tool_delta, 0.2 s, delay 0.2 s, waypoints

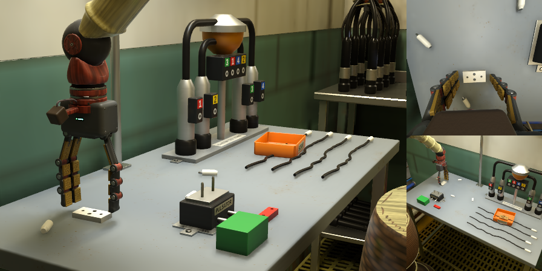R -197 343 1011, 0 100 0, 90 0 -45, 82. Base. Camera 1259, 0 22 98, 100 -1 0

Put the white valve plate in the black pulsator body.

R500501513500500501485 B500499500
